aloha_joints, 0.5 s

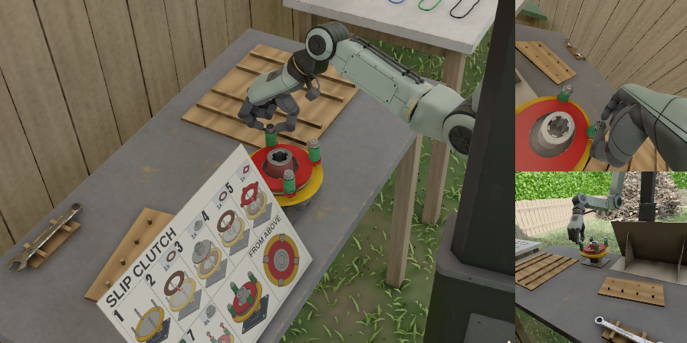R joints -68 13 89 18 -69 -31, 224 552 143, 0 0 -100, -13 99 0, 12, tips 22 34 129, 23 78 130, 8 53 89, -13 48 80. Torso joints 833. Base. Camera -866 82 1149, 66 31 -69, 37 -93 -6
[-1.180, 0.220, 1.559, 0.322, -1.212, -0.545, 0.10, 0.022, 0.034, 0.129, 0.023, 0.078, 0.130, 0.008, 0.053, 0.089, -0.013, 0.048, 0.080, 0.833, 0.000, 0.000, 0.000]

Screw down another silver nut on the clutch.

[-1.103, 0.425, 1.255, 0.621, -1.497, -1.283, 0.07, 0.022, 0.035, 0.129, 0.024, 0.070, 0.130, 0.008, 0.053, 0.089, -0.013, 0.049, 0.079, 0.833, 0.000, 0.000, 0.000]
